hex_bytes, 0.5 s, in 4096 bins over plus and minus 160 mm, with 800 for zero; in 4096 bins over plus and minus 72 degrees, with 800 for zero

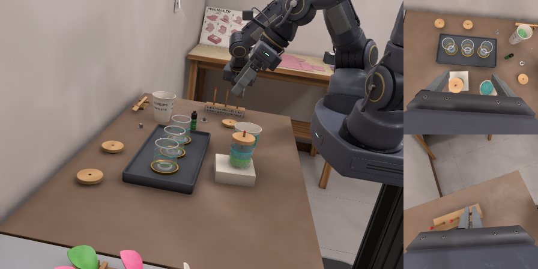R 191 379 1332, 19 87 45, 92 0 -40, 5. L 122 232 903, -47 88 7, 15 0 99, 100. Base. Camera 462, 5 39 92, 99 -12 0

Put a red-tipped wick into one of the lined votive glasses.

8A87F76DE800800800FFF80080080080080080017A800800800
